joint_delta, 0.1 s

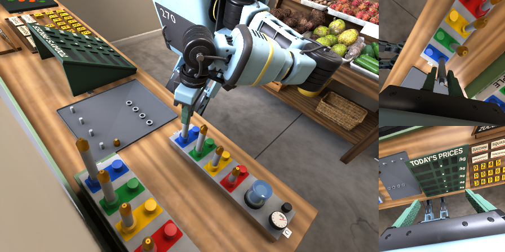R joints 139 38 -77 97 115 -114 67, 438 -193 374, 0 0 -100, 0 -100 0, 110. L joints 107 77 -75 118 92 -98 154, 408 396 146, 0 0 -100, 91 40 0, 26. Torso joints 433. Base. Camera 739 676 575, -53 -43 -73, -72 68 12

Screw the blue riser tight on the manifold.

L499500500500500500502500 B500500500
